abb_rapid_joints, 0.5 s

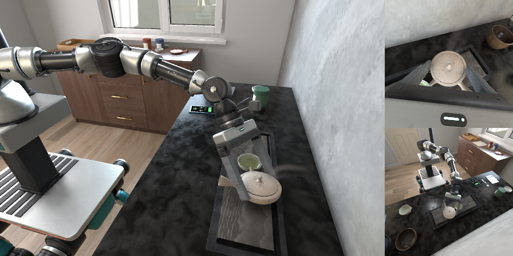R joints -29 86 -70 45 45 43 34, 836 -24 87, 51 -44 -74, -57 -82 10, 112. Torso joints 157. Camera 768 -432 525, -22 80 -56, 97 26 -1
MoveAbsJ [-28.8,85.6,-69.8,44.6,45.0,43.3,33.6], vmax, fine, tool0;
g_MoveTo 112.3;
Set_torso [157.1];

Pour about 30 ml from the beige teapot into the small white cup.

MoveAbsJ [-24.6,81.1,-64.9,42.6,48.3,47.2,28.7], vmax, fine, tool0;
g_MoveTo 102.1;
